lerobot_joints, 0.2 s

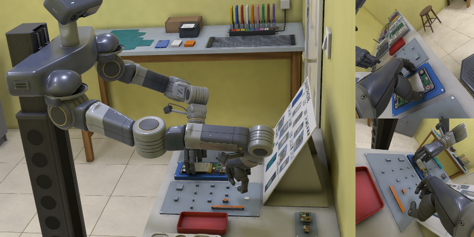R joints 20 84 -80 17 111 -109 -121, 581 -235 58, -2 2 -100, -54 84 2, 12, tips 17 27 107, 18 66 108, 6 43 74, -10 41 66, -21 39 59. L joints 26 61 -78 95 78 -69 -29, 415 -39 30, 1 -1 -100, -1 100 -1, 66, tips 15 -6 124, 23 -87 125, 6 -87 125, -10 -40 66, -22 -39 59. Torso joints 494. Base. Camera 700 -1602 895, -19 90 -40, 98 17 -8
{"right_j1.pos": 19.8, "right_j2.pos": 84.1, "right_j3.pos": -80.3, "right_j4.pos": 17.0, "right_j5.pos": 111.1, "right_j6.pos": -108.8, "right_j7.pos": -121.0, "right_grip.pos": 13, "right_thumb_x.pos": 17.2, "right_thumb_y.pos": 27.4, "right_thumb_z.pos": 106.5, "right_index_x.pos": 17.8, "right_index_y.pos": 65.8, "right_index_z.pos": 108.3, "right_middle_x.pos": 6.0, "right_middle_y.pos": 43.3, "right_middle_z.pos": 74.3, "right_ring_x.pos": -9.7, "right_ring_y.pos": 40.6, "right_ring_z.pos": 66.1, "right_little_x.pos": -20.9, "right_little_y.pos": 39.5, "right_little_z.pos": 59.3, "left_j1.pos": 26.1, "left_j2.pos": 60.9, "left_j3.pos": -78.0, "left_j4.pos": 94.7, "left_j5.pos": 78.4, "left_j6.pos": -69.1, "left_j7.pos": -29.0, "left_grip.pos": 68, "left_thumb_x.pos": 14.9, "left_thumb_y.pos": -6.4, "left_thumb_z.pos": 124.4, "left_index_x.pos": 23.4, "left_index_y.pos": -86.9, "left_index_z.pos": 125.1, "left_middle_x.pos": 6.0, "left_middle_y.pos": -87.0, "left_middle_z.pos": 125.4, "left_ring_x.pos": -9.8, "left_ring_y.pos": -40.4, "left_ring_z.pos": 66.1, "left_little_x.pos": -21.5, "left_little_y.pos": -39.3, "left_little_z.pos": 59.1, "t1.pos": 494.2, "forward.pos": 0.0, "left.pos": 0.0, "turn_left.pos": 0.0}

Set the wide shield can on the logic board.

{"right_j1.pos": 19.8, "right_j2.pos": 84.1, "right_j3.pos": -80.3, "right_j4.pos": 16.9, "right_j5.pos": 111.1, "right_j6.pos": -108.8, "right_j7.pos": -121.0, "right_grip.pos": 13, "right_thumb_x.pos": 17.4, "right_thumb_y.pos": 27.8, "right_thumb_z.pos": 106.5, "right_index_x.pos": 17.6, "right_index_y.pos": 66.4, "right_index_z.pos": 108.4, "right_middle_x.pos": 6.5, "right_middle_y.pos": 43.7, "right_middle_z.pos": 74.1, "right_ring_x.pos": -9.7, "right_ring_y.pos": 40.2, "right_ring_z.pos": 66.0, "right_little_x.pos": -21.3, "right_little_y.pos": 39.6, "right_little_z.pos": 58.8, "left_j1.pos": 26.2, "left_j2.pos": 61.0, "left_j3.pos": -77.6, "left_j4.pos": 93.9, "left_j5.pos": 79.0, "left_j6.pos": -69.3, "left_j7.pos": -30.0, "left_grip.pos": 68, "left_thumb_x.pos": 14.9, "left_thumb_y.pos": -6.6, "left_thumb_z.pos": 124.4, "left_index_x.pos": 23.4, "left_index_y.pos": -86.7, "left_index_z.pos": 125.1, "left_middle_x.pos": 6.0, "left_middle_y.pos": -86.6, "left_middle_z.pos": 125.5, "left_ring_x.pos": -9.8, "left_ring_y.pos": -40.4, "left_ring_z.pos": 66.2, "left_little_x.pos": -21.4, "left_little_y.pos": -39.3, "left_little_z.pos": 59.2, "t1.pos": 494.2, "forward.pos": 0.0, "left.pos": 0.0, "turn_left.pos": 0.0}
